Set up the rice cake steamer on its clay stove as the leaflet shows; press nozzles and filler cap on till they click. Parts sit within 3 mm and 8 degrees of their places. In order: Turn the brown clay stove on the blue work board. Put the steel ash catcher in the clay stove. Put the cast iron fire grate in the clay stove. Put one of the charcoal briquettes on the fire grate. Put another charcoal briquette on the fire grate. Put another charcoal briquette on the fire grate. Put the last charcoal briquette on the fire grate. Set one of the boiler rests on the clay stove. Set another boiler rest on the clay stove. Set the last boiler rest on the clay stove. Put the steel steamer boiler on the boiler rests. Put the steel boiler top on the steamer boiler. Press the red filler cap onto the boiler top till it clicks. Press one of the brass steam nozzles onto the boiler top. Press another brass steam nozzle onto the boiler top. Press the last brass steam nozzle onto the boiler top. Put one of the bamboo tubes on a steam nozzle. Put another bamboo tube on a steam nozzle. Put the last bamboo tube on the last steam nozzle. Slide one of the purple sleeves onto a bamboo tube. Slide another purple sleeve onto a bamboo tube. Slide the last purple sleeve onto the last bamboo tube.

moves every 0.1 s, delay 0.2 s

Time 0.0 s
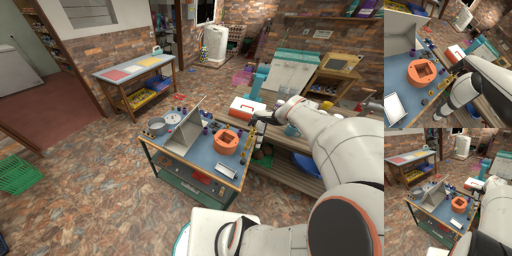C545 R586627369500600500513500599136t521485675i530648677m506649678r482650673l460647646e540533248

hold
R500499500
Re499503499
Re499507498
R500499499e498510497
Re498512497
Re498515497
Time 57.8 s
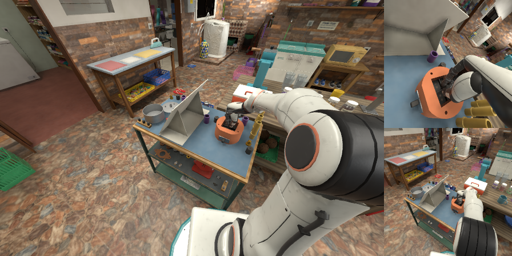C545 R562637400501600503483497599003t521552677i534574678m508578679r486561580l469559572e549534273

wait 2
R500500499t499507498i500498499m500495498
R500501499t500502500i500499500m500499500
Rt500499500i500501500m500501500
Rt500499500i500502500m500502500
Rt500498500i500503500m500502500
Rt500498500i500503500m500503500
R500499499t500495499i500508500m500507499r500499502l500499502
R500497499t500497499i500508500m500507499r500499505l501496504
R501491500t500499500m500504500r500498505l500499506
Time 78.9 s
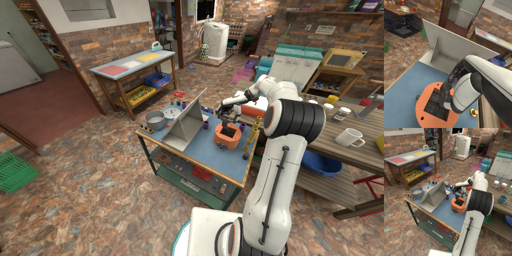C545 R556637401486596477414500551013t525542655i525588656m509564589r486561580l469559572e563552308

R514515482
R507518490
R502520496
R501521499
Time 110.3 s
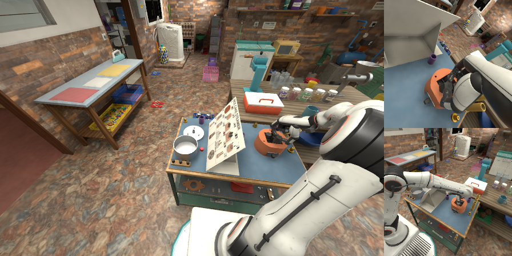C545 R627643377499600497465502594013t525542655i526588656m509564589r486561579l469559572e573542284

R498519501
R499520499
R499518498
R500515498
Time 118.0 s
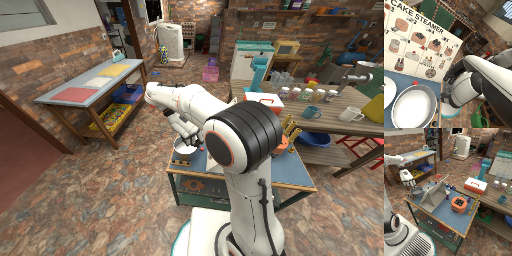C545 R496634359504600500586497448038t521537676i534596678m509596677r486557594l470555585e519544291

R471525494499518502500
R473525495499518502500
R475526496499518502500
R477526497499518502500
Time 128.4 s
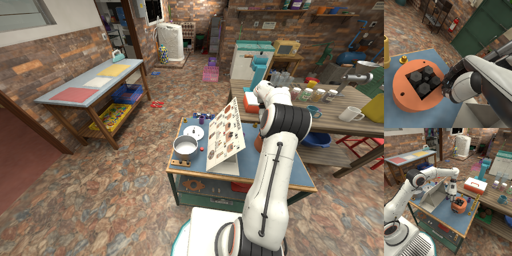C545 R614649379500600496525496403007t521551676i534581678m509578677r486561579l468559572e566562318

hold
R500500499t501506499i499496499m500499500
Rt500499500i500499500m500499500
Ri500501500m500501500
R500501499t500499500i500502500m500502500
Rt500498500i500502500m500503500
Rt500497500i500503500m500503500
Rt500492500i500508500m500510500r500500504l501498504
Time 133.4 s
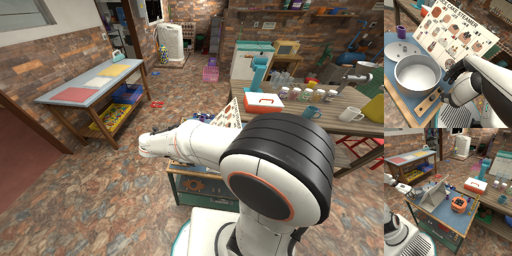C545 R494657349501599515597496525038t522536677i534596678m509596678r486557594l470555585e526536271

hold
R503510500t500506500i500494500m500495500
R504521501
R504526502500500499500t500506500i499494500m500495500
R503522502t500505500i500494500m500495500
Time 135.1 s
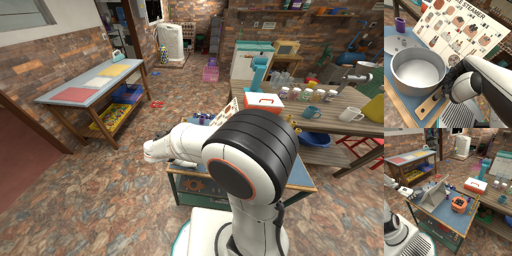C545 R496669350502599515597495525009t521549677i534579679m509579678r486557593l470555584e521538277

Rt501512497r500500496l501501496
Rr500500496
R501497500t502513497r500501496l500501497
R501488499i498492497r499501496l500501497
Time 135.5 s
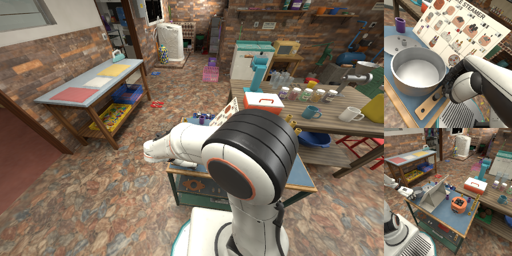C545 R496669350502599515597495525007t520550677i534579679m508579678r486557587l471556578e521538277

R502476499t502513496m500495497r499501496l500501497
R507464500500499500500m500494497r499501496l500501497
R515458501500498500500t502514495i498491497
R525458505499497500500t502516495m500494497r500502498l500501498
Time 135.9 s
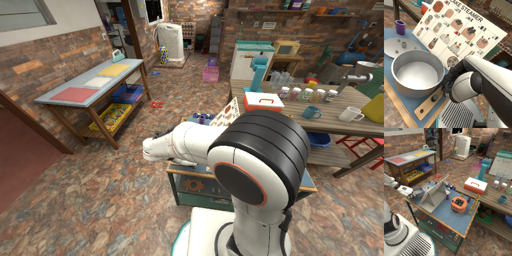C545 R497661350501599515597495525007t521551677i534578679m508578677r486557583l470558574e527536272

R533460509498496500500l500501499
R537461510497495500500r500502499
R538461510498495499500r499502499
R537462510498496499500
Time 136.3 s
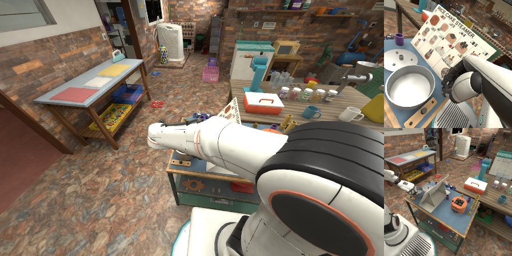C545 R508643353499599512595497531006t521551677i535578679m509578677r486559580l469559572e541532260

R538462510498496499500
R539461510498496499500
R540462510498496499500
R539464511498496498500
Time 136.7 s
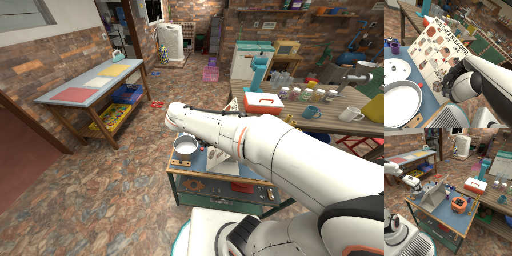C545 R524627357498600508593499538006t521551677i535578679m509579677r485561580l469559572e548533249

R540464511498496498500
R541465510498496498500
R544467510498495498500
R546472510498495499500
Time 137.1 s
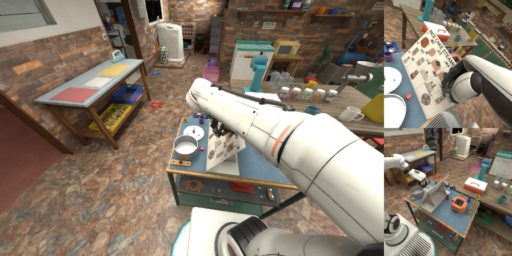C545 R543609362498600504589501545006t521551677i535578679m509579677r485561580l469559572e549533242

R548477510499494499500
R552485509500494498500
R553495507501494498500i497490496
R553505506502494499500
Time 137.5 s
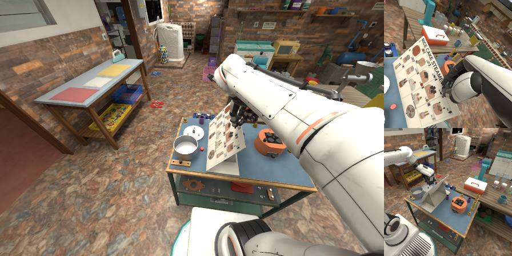C545 R561600365497600500585502552006t521551677i535578679m509579677r485561580l469559572e545534240

R553512506503493499500
R551519505503493499500
R549523504503494499500
R549526503504495499500
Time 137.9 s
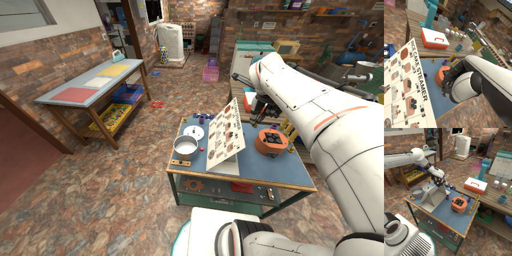C545 R583602368497600502579501561006t520551677i534578678m509578677r485561580l469559572e541533242

R548527503504494499500
R547528502504494499500
R548529503504495500500
R548530502504495500500
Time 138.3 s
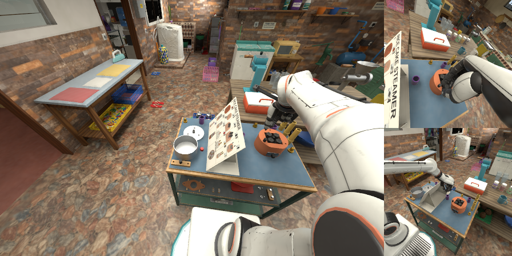C545 R603613370496600504573500569006t520551677i534578678m509578677r485561580l469559572e541532250

R547531502504494500500
R546530501504495500500
R547531501504495500500
R545531501503495500500
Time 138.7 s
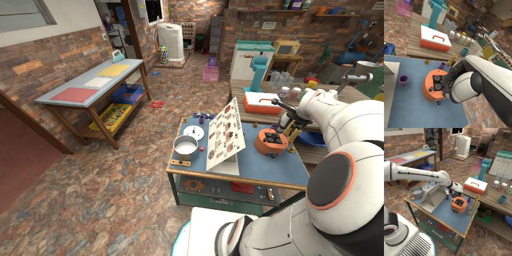C545 R623626372494599508566498576006t520551677i534578678m509578677r485561580l469559572e550533262

R542530501503495500500
R534525501503496500500
R524518500502498500500
R512509499
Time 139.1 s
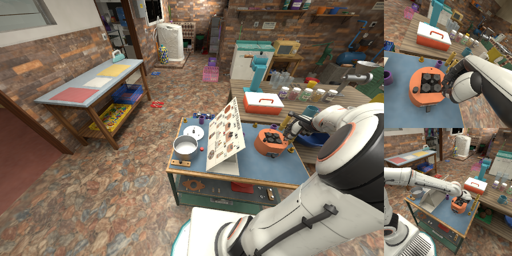C545 R642639373491599511559496581006t520551677i534578678m509578677r485561580l469559572e563536273

hold
R500500500
hold
Rt504515496
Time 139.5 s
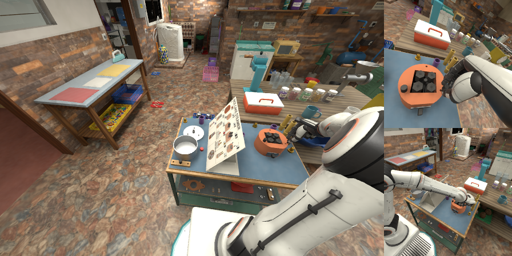C545 R646642373491599512558495581006t520551677i534578678m509578677r485561580l469559572e566537274

R498500500500500498500
R498501501499500497500
R497503502499500497500
R497503502499500497500
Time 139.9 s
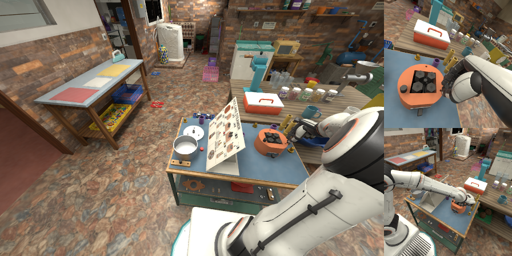C545 R646643373493599512558494581007t521550677i534578678m509578677r485561580l469559572e565537274

R498504501499500497500
R499504500
R499505499
R499505499
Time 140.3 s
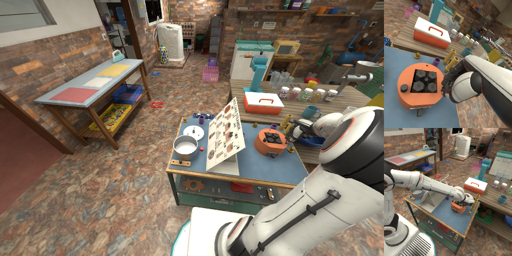C545 R646645374497599510558494581007t521550677i534578678m509578677r485561580l469559572e565537275

R499505499
R500505500
R500505500
R500505499
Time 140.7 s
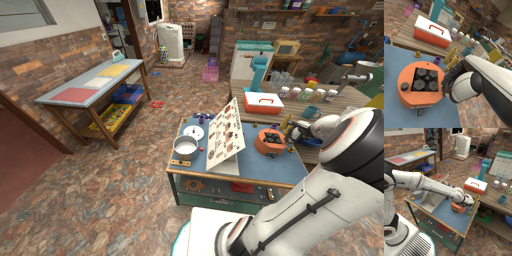C545 R646647374497599510558494581007t521550677i534578678m509578677r485561580l469559572e566537276

R499504499
hold
R499499499
hold
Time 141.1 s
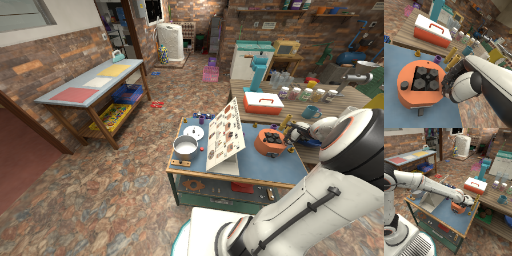C545 R646649374497599510558493581006t521550677i534578678m509578677r485561580l469559572e566538276

hold
R500499500
hold
Rt502516495m500494498
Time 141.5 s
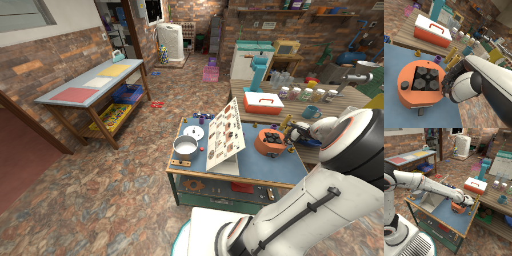C545 R646649374497599510558494581007t521550677i534578678m509578677r485561580l469559572e566538276

Rt501510497i498494498m500497499
R499500500t500502500i500499500m500499500
Rt500499500i500501500m500501500
R499501499t500499500i500501500m500502500
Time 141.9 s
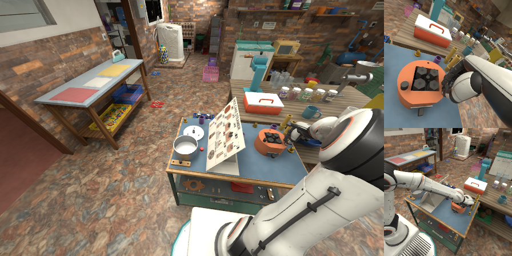C545 R646649374497599510558494581007t521550677i534578678m509579678r485561580l469559572e566538276

Rt501498500i500502500
Rt501498500i500502500m500503500
Rt501496500i500509500m500506500r500499502l501498503
R500498500t500498500i499506500r500499505l500499505
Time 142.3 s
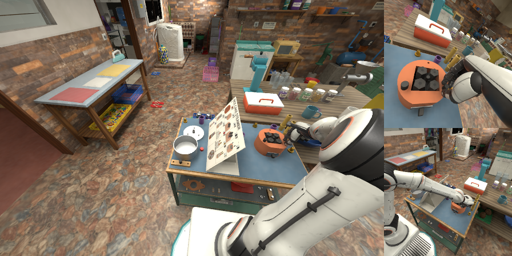C545 R646649374497599510558494581013t521547677i535581679m509581678r485561580l469559572e566538276

R500495500r500498505l501496505
R500489499t500501499i500500499r500498509l501498507
R499483499l500500505
R499480499r500499506l501500505
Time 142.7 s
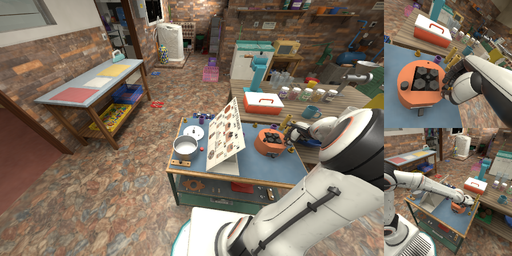C545 R646648374497599510558494581020t521545677i534587679m509587678r486559585l469556578e566537276

R500482500r500500503
R500490500r500500502l501500502
Rl501500501
hold
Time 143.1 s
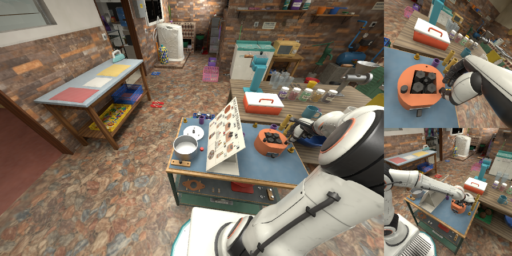C545 R646641374497599510558493581019t521546676i534587678m509587678r486557593l470555584e564537274

R499499499
Rt500499501i500501501
Rt500489503i499514504m499492493
Rt499469504i498533504m498476471
Rt500454501i490549499m499475447
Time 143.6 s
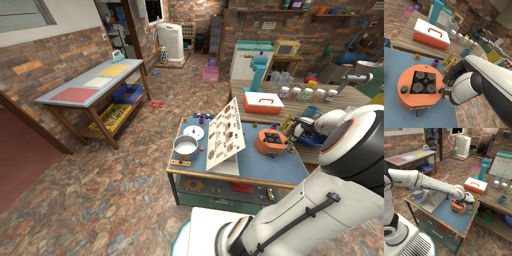C545 R646641374497599510558494581029t521539679i534597681m508580672r486557594l470555584e564536274

Rt501454496i491542495m500491445
Rt501469494i492526494m501499467
Rt500485496i496510497m501499487
Rm501499493
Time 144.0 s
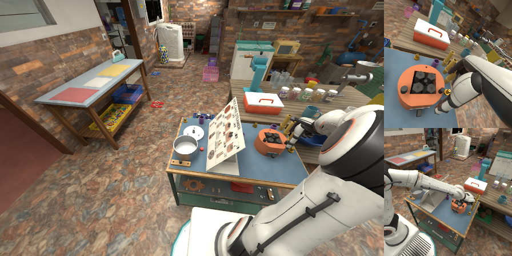C545 R646641374497599510558494581093t522489677i524645677m508563613r486557594l470555584e564536274

hold
hold
R499498500t500510501i499496501
R499496500t500516502i499491502
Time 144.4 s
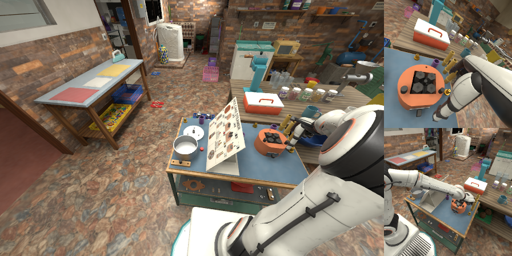C545 R646641374497599510558494581099t521484675i522648676m509562606r486557594l470555584e564536274

R498495500t500516501i500490501
R498495500499501500500t500513500i500488500
R498496500t500512500i500489500
R498496501t500513500i500488500
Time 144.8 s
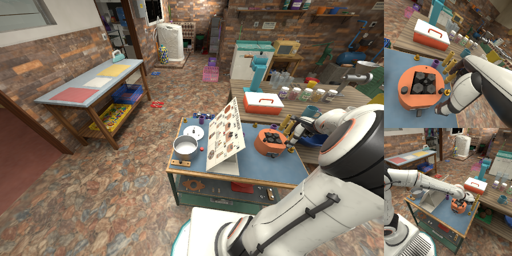C545 R645639374497599510558494581074t521503677i521635678m509562606r486557594l470555584e563536273

R498496500500501500500t500513500i500488500
R499495500t500510497i500488500
R498496500499501499500t500508494i500488496
R497497501499502499500t500508487i500488489
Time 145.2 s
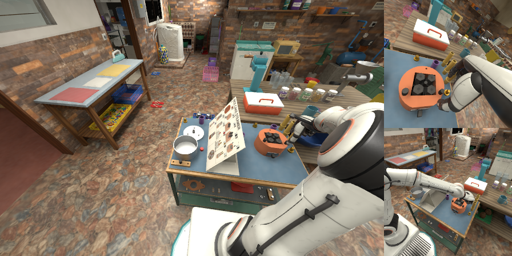C545 R645638374497600509559494580050t521519676i521619678m509562606r486557594l470555584e562536273

R496499501499502500500t501508485i502488481
R496499501499502500500t500503493i502489484
R496499501499502499500t501505491i501496491
R495499502499503499500t502507494i501497498
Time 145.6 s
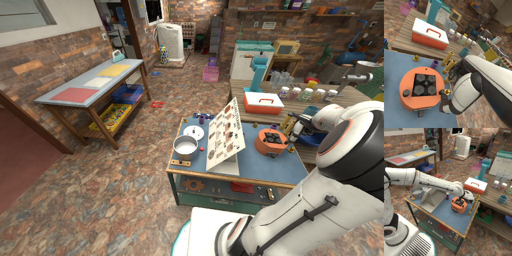C545 R643637375498600508562495578030t522529661i523600658m509562606r486557594l470555584e561536273

R496499502499503500500t501504495i500498500
R496499501499502500500
R496499501499502499500t500501500
R495499501499502499500
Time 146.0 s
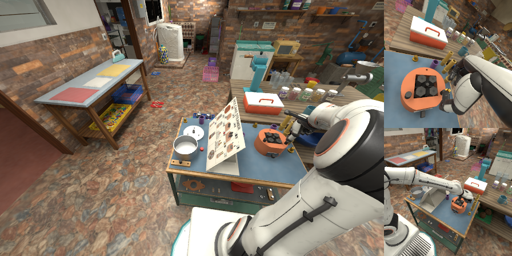C545 R642637376498600506565496576024t523534655i524598657m509562606r486557594l470555584e560536273

R495500501499503500500
R496501501498503500500i500499499
R496502502498502500500
R496502502499502499500
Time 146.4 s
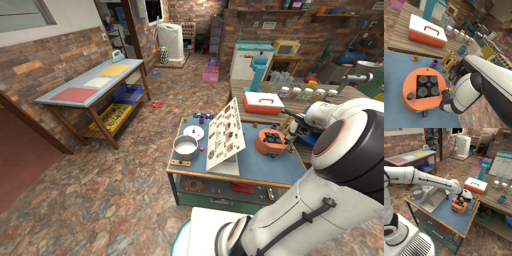C545 R640638376499600504568497573023t523536655i524597657m509562606r486557594l470555584e559536273

R496502501499502499500
R495502501499502500500
R496502502499503500500
R496502502499503500500
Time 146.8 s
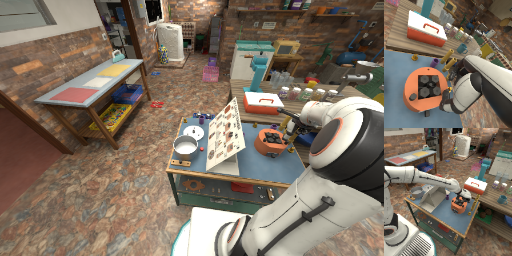C545 R639639377500600503570498571022t523536655i524597656m509562606r486557594l470555584e559536274

R496502501499502500500
R497502500
R498503500499501500500
R498503500
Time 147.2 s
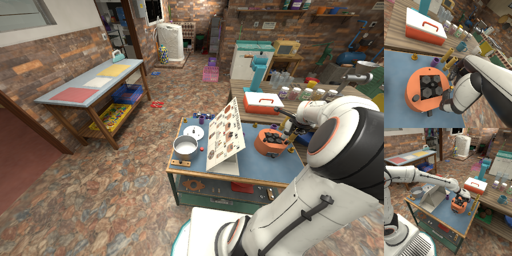C545 R637640378500600501572499569022t523536655i524597656m509562606r486557594l470555584e559536275

R498503500
R499503499
R499503499
R499503500500501500500
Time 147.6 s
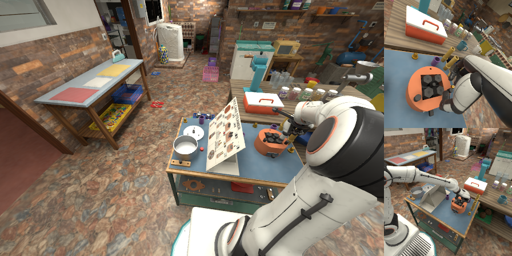C545 R637642378499600501573500568022t523536655i524597656m509562606r486557594l470555584e559536276

R499503500
R499502500
hold
R499500499
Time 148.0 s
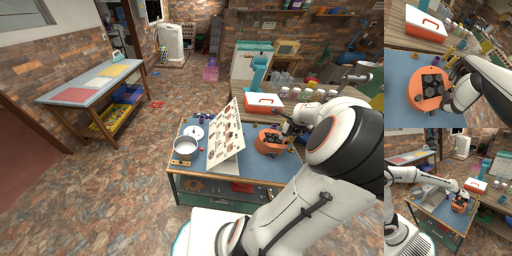C545 R636643378499600500574500568022t523536655i524597656m509562606r486557594l470555584e559536276

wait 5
R499499499
hold
R499499499
hold
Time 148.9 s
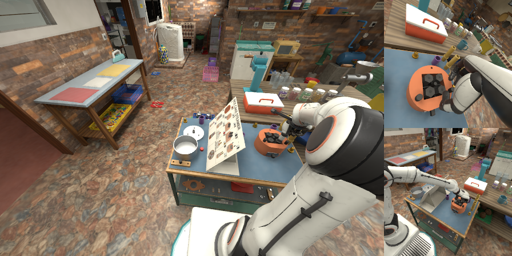C545 R636644378499600501574500568022t523536655i524597656m509562606r486557594l470555584e559536276

hold
R499506499
R499513499500501500500
R500519498
R501519499
R500519499
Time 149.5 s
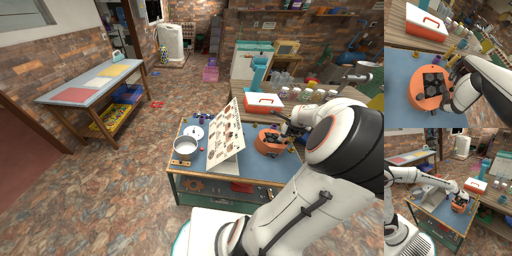C545 R636649378499600500574500567022t523536655i524597656m509562606r486557594l470555584e560537278

R500515499
R499508499
hold
R500498499500500499500
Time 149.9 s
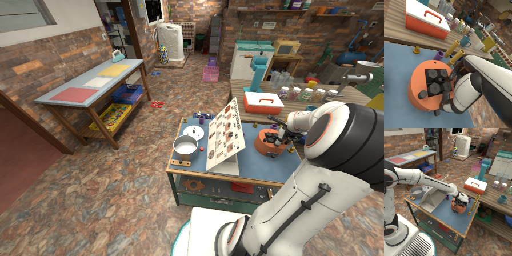C545 R636655378499600500574500567022t523536655i524597656m509562606r486557594l470555584e562538280

hold
hold
Rt500503499i500498500
Rt501505499i501495500
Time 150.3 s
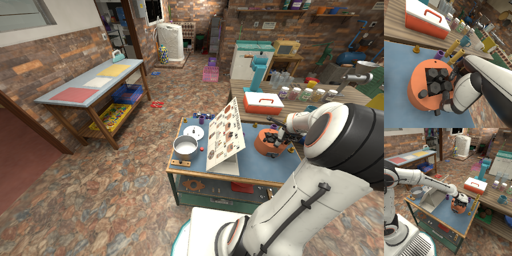C545 R636655377500600500574500567022t523536655i524597656m509562606r486557594l470555584e562538280

Rt501505500
Ri501495500
Rt500502500i500495500
Rt500502500i500495500
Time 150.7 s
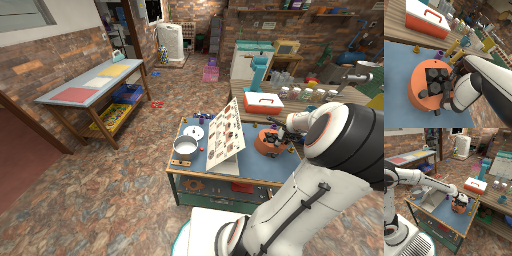C545 R636655377500600500574500567014t524541655i525591656m509562606r486557594l470555584e562538280

Rt500499500i500501500
Rt500502499i501496498m500500499r500500499l500500499
Rt500507497i501492496m500500495r500500496l500500496
Rt501510496i502488495l501501496
Rm500500495r500500496l501501496
